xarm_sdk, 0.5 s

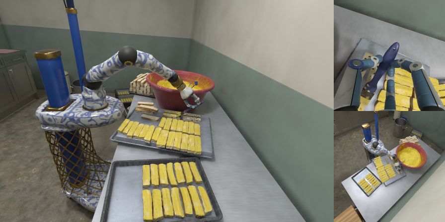R 730 -3 1018, 72 -13 -69, -26 -96 -9, 16, tips 0 -26 147, 7 9 142, -7 9 141. Base. Camera 455 -985 1489, 7 88 -47, 100 -4 7
arm.set_servo_cartesian([729.8, -3.4, 1018.1, -172.8, -46.2, -20.2])
arm.set_gripper_position(95)
arm.move_thumb(0.0, -25.8, 147.1)
arm.move_index(7.1, 8.5, 142.0)
arm.move_middle(-6.9, 8.5, 141.5)
base.move(0.0, 0.0, 0.0)

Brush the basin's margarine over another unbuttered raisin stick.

arm.set_servo_cartesian([728.8, -0.2, 1049.8, -172.6, -46.0, -17.9])
arm.set_gripper_position(4)
arm.move_thumb(0.0, 10.2, 125.1)
arm.move_index(7.4, -12.7, 135.2)
arm.move_middle(-7.0, -13.5, 134.7)
base.move(0.0, 0.1, 0.0)
